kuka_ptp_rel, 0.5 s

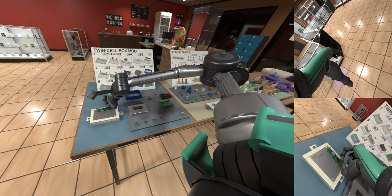R joints 121 58 -120 118 56 -59 75, 535 -194 37, 6 1 -100, 100 -4 6, 0, tips 12 38 106, 25 53 108, 7 44 73, -10 40 65, -21 40 58. L joints 109 68 -61 106 69 -112 58, 477 359 298, 0 0 -100, -85 -53 0, 96, tips 15 12 123, 21 -106 124, 4 -106 125, -13 -107 122, -28 -104 102. Torso joints 233. Base. Head -40 30. Camera 130 -59 400, 59 -56 -58, -64 -76 9

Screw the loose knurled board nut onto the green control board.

R: PTP_REL {A1 0.02, A2 0.05, A3 -0.01, A4 0.04, A5 -0.01, A6 0.01, A7 -0.01}
R: GRIP(0.5)
R: SET_thumb({thumb_x 3.7, thumb_y -0.5, thumb_z -1.5})
R: SET_index({index_x -2.3, index_y 0.9, index_z -0.4})
